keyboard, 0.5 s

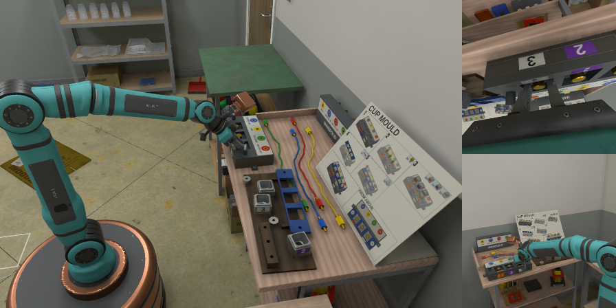R 41 760 1042, 66 74 11, -16 0 99, 30. Camera 1671, 0 61 79, 100 0 0

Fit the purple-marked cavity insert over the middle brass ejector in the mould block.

> r39 s1
